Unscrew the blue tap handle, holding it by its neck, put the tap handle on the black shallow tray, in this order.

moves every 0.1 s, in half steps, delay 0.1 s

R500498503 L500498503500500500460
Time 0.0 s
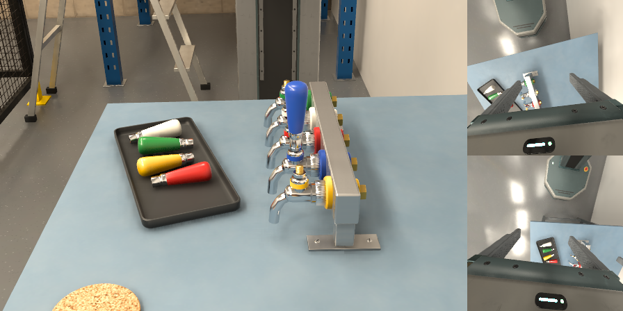C529 R461530529500600500599500489128e388477569 L559552495500600500599500489128e637503525

L496498492497502500460
L489500476497506500460
L477502450492516501460
L464504424487524503460
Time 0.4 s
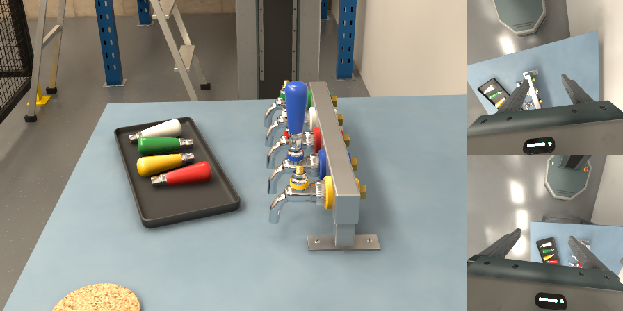C529 R461529529500600500599500489128e388477569 L558552493500600499599500487072e636503525

L453506397481538505489
L445508378472550508500
L443514365467562512500e458520479
L444518361463570516500
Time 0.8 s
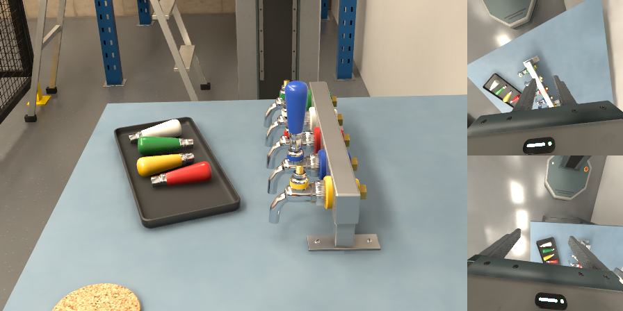C529 R461530529500600500599500489128e388477569 L549554473494599488592501462046e627505520

L445526362461576522500
L447532366462578528500
L447542372463580532500
L448552377466580535500
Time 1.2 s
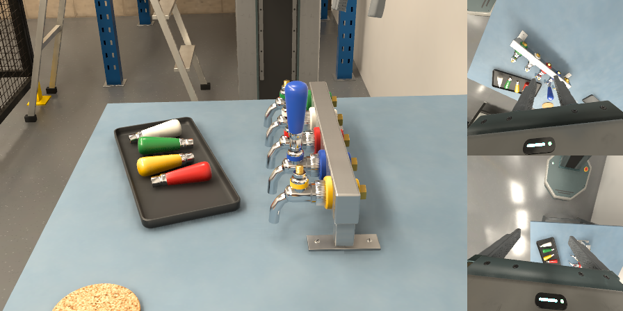C529 R461530529500600500599500489128e388477569 L540559452472593477568502427046e625514518

L449564389471576536500
L451574403476570535500
L452580419483560533500
L455586438487550528500
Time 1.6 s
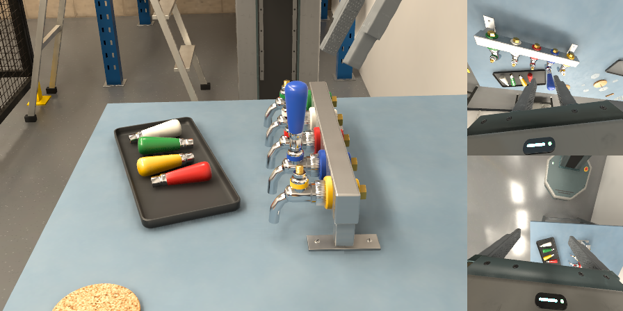C529 R461530529500600500599500489128e388477569 L533569436450584482536502407046e619524517

L460584457489536522500
L469572475493522515500
L479554488
hold
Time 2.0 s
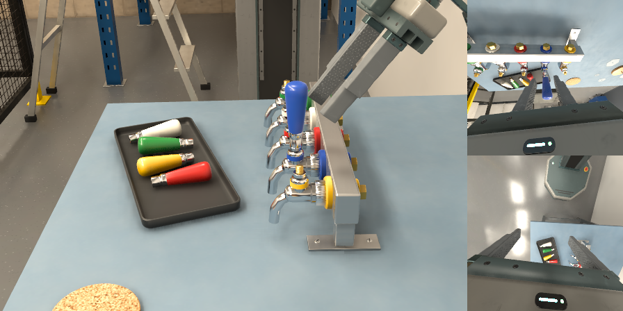C529 R461530529500600500599500489128e388477569 L526583429437577490516501401046e603535514

L496514502
hold
hold
hold
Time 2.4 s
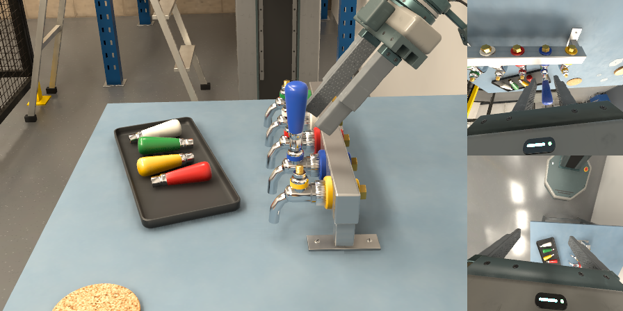C529 R461530529500600500599500489128e388477569 L525585429436577490516500401046e603537514

hold
hold
L502496504
L502494504
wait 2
L502496504
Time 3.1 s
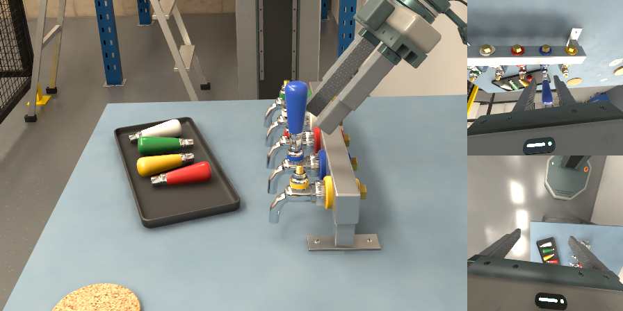C529 R461530529500600500599500489128e388477569 L526584429436577490516500401046e603536514

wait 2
L489514504500500500486
L479528503e471506497
L470536502
L473534498
